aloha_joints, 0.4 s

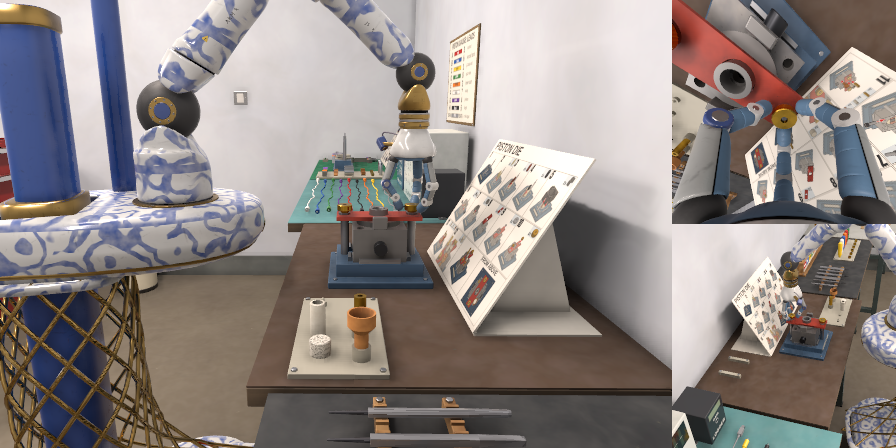R joints 7 32 -3 103 1 46 -5, 518 -73 146, 0 -1 -100, 100 -9 0, 33, tips 0 -24 147, 22 12 147, -22 12 147. Torso joints 571. Base. Camera 156 -967 337, 22 95 -24, 97 -23 -1
[0.119, 0.554, -0.046, 1.794, 0.025, 0.795, -0.083, 0.23, 0.000, -0.024, 0.147, 0.022, 0.012, 0.147, -0.022, 0.012, 0.147, 0.571, 0.000, 0.000, 0.000]

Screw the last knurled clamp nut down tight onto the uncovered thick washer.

[0.293, 0.558, 0.175, 1.797, -0.137, 0.797, -0.871, 0.23, 0.000, -0.024, 0.147, 0.022, 0.012, 0.147, -0.022, 0.012, 0.147, 0.571, 0.000, 0.000, -0.001]
